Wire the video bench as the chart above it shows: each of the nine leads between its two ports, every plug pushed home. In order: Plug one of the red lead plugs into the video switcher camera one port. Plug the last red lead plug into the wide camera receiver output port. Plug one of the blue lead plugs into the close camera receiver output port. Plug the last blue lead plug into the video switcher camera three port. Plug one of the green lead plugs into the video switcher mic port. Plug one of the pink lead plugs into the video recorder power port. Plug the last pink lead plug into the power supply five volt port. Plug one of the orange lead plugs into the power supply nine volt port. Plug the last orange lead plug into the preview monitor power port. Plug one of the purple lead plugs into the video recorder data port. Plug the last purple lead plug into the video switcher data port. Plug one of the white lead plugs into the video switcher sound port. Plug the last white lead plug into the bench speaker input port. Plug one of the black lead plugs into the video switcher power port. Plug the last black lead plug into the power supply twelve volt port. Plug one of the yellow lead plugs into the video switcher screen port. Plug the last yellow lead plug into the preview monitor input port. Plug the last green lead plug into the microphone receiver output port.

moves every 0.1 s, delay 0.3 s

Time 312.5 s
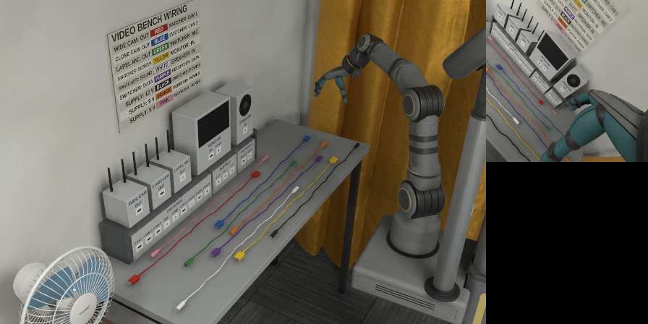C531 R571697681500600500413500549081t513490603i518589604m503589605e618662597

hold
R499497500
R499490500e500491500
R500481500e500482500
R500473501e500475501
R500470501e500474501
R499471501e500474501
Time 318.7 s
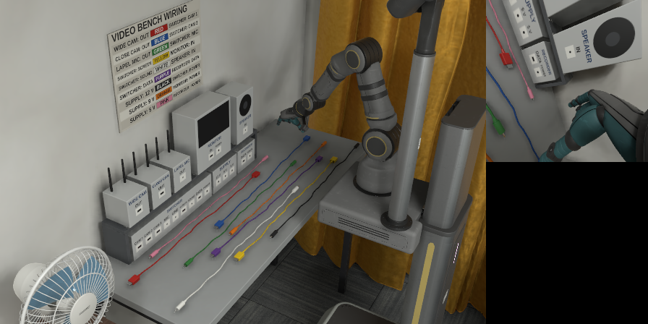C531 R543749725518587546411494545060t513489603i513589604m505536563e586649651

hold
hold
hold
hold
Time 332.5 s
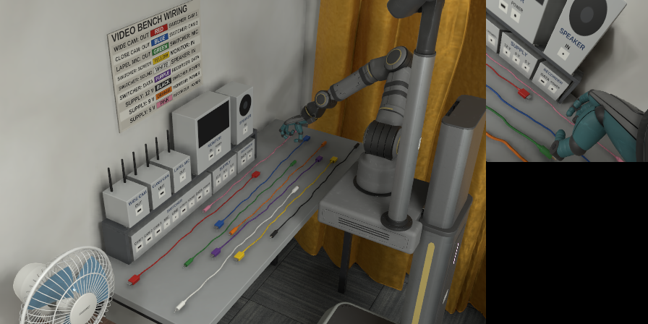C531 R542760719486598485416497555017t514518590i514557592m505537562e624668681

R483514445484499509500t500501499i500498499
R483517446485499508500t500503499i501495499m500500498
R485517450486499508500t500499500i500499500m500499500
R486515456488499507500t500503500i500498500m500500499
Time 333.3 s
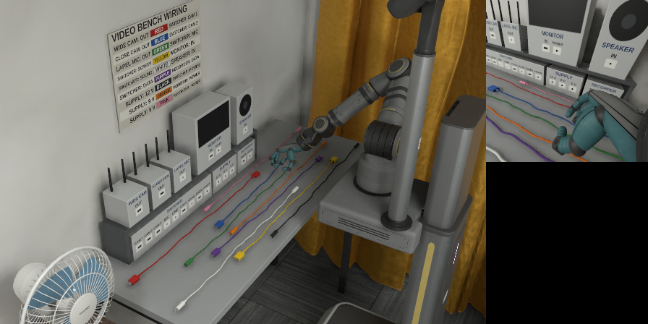C531 R530768681469582451416500554010t514522590i515554591m505537562e629680688

hold
R500500500
hold
hold
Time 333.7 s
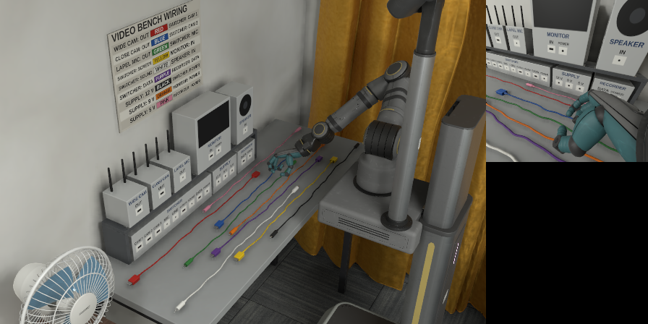C531 R529769676467579448416500554011t514523591i515556591m505537562e628684690

B501507500
B504519500
B506533500
B508545500
B510554500
B511560500
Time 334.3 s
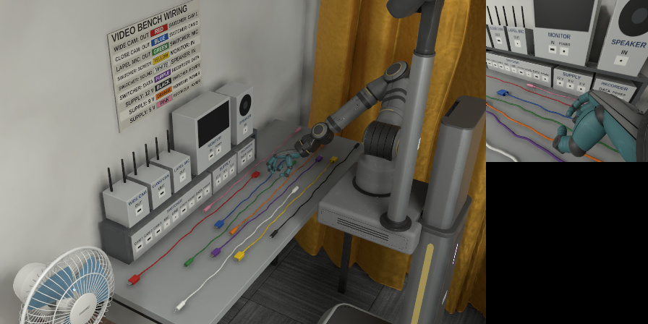C531 R527769674467579448416500554011t514523591i515556591m505537562e626684688

B511562500
B511560500
B510555500
B508548500
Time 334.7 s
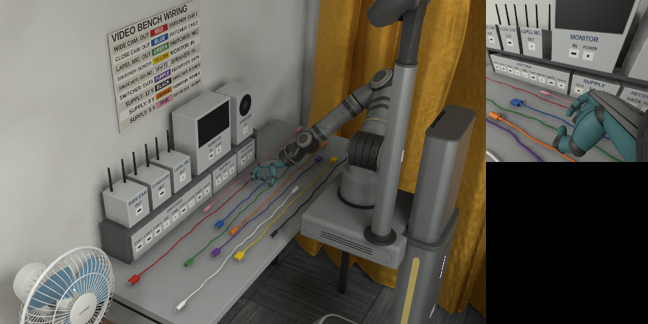C531 R512769658467579448416500554011t514523591i515556591m505537562e610684672

B506537500
B504524499
hold
hold
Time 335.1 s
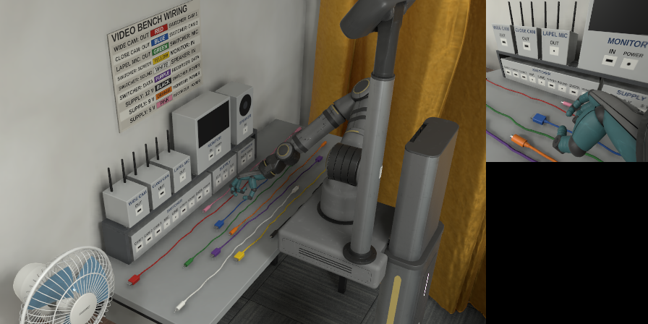C531 R495769640467579448416500554011t514523591i515556591m505537562e594684654

hold
R495498497 B500501500
R489495492499500500500
R480490485498500501500
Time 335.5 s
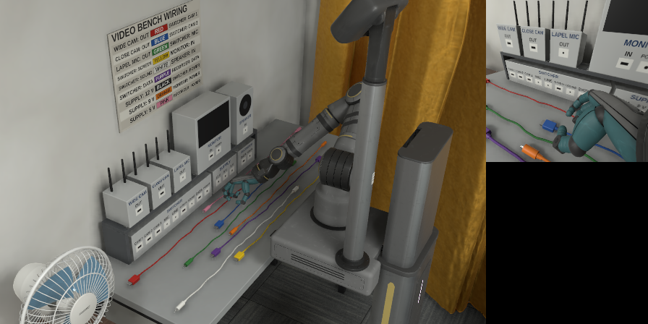C531 R492769635467579448416500554011t514523591i515556591m505537562e590684649

R472485480497500502500
R463482473497500502500
R458482467497500502500
R456486461
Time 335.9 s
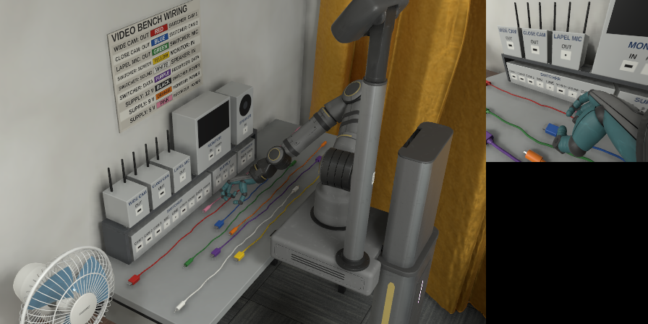C531 R488768633467579448416500554011t514523591i515556591m505537562e587682649

R459492457500500501500
R467502454502500500500
R476512452502500499500
R487522452502500499500
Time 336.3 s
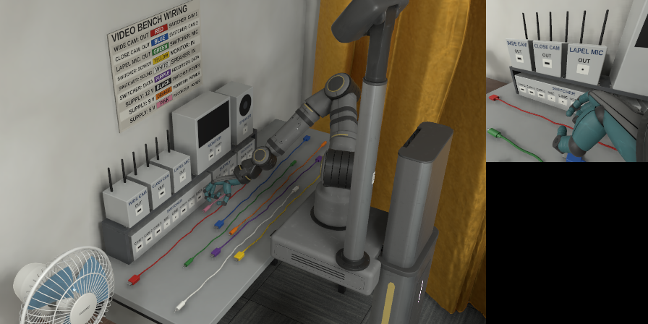C531 R475762622466576445416501553011t514523591i515556591m505537562e571677649

R495529454502500499500
R501530462502500499500
R502528471
R502521483
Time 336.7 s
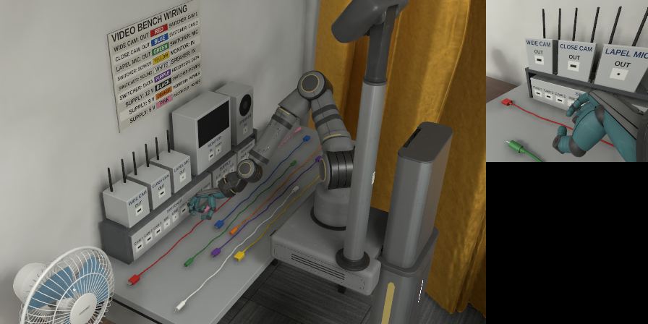C531 R465765605466577446415500553011t514523591i515556591m505537562e551674645

R501514491
R501507497
hold
hold
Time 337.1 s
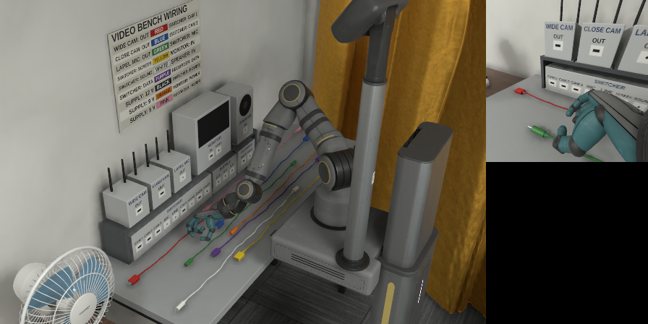C531 R465775594467578447415500553011t514523591i515556591m505537562e539681645

hold
hold
hold
R500499501
R500499502
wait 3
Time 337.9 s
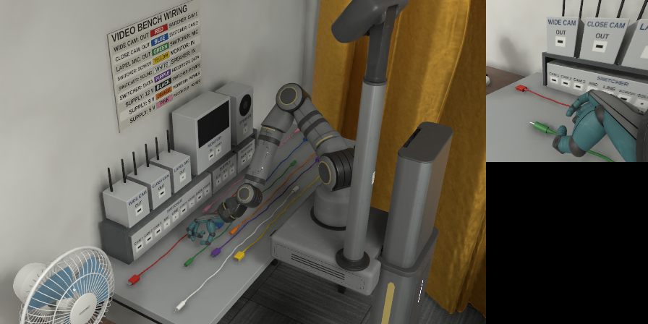C531 R465777593467578448415500553011t514523591i515556591m505537562e538683645

R499502498
R497505495
R495509490
R492513486501500499500
R491515483
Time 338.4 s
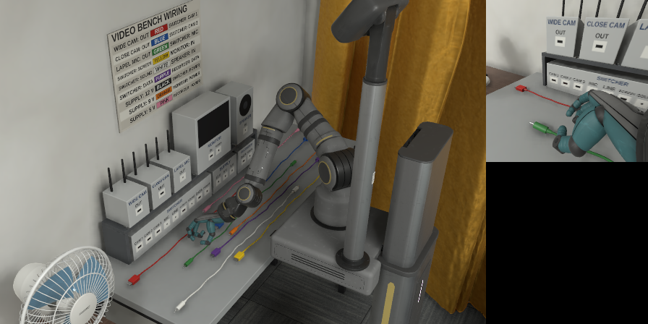C531 R465777593467578447415500553011t514523591i515556591m505537562e538683645

R490516482
R492515485
R494514490
R496512494e492515499
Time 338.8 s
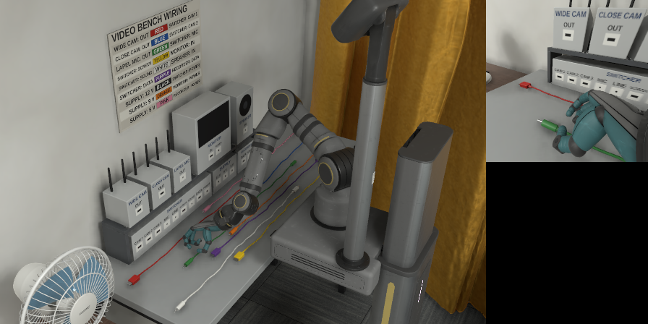C531 R462782588468579448415500553011t514523591i515556591m505537562e532687643

R498510496e496513502
R498507498e497510501
R499505499
hold
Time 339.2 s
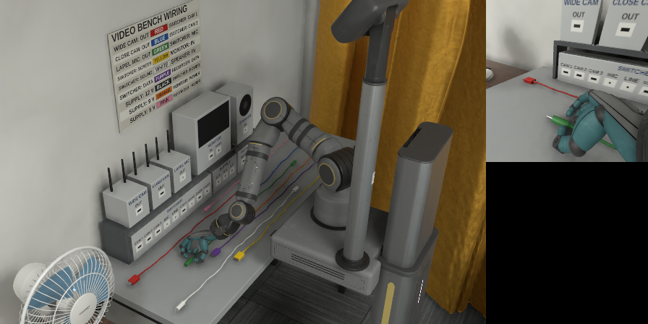C531 R460787584468579448415500553011t514523591i515556591m505537562e526693641

hold
hold
Rt501502499i500499500
Rt500505499i500495500
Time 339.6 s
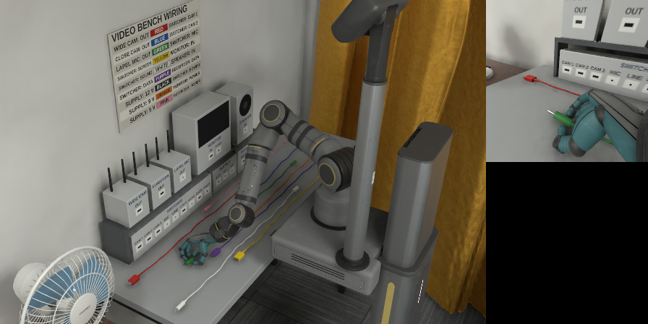C531 R460788584468579448415500553011t514523591i515556591m505537562e525695641

Rt500505500
Rt500503500i500495500
Ri500495500
Rt500501500i500495500
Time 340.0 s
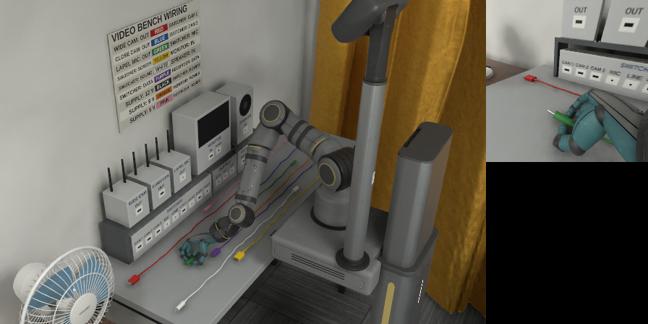C531 R460788584468579448415500553007t514526590i515554592m505537562e525695641

Rt500497500i500499500
Rt501502498i501497498m500500499
Rt501506496i501494496m500500497
R500500500t501508496i502492495
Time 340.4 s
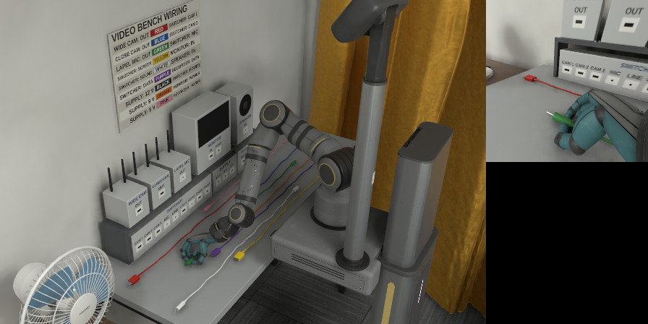C531 R460788584468579448415500553003t514527591i515549592m505536562e525695641

Rt500506498i501494497m500500497
Ri501495498m500500497
Rt500502500i500497500
Rm500500497
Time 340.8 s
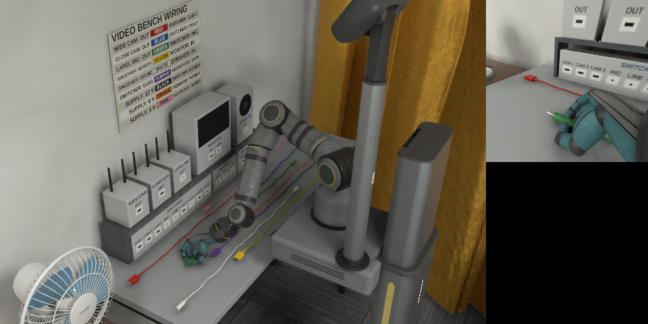C531 R460789584468579448415500553002t515528589i516548591m506537559e525695641

Ri501496498
Rt501503499m500500498
Rt501505499i501495498m500501498
R500498501
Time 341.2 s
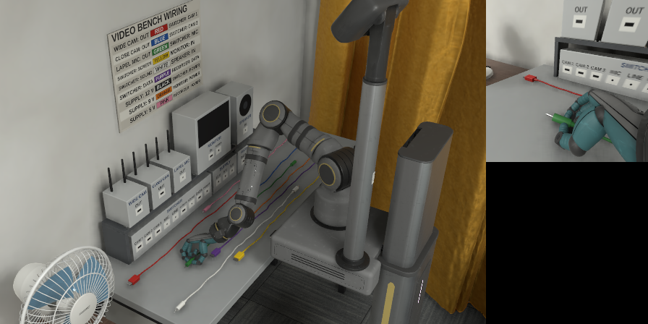C531 R460789584468579448415500553002t514527590i516548592m506537556e525695641

R500495500
R498490496
R494486491
R487484480
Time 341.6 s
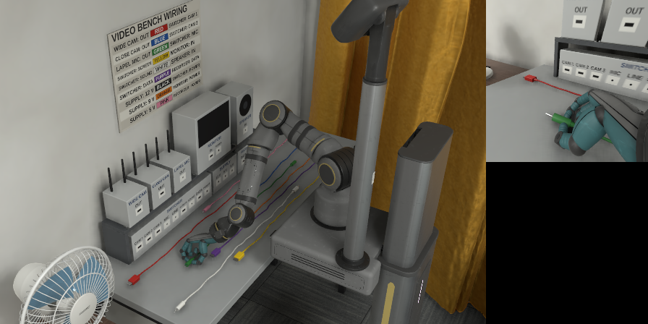C531 R460788584468579448415500553003t515528591i516548592m506538553e525695641

R481483469
R475486459
R471490454
R469496452
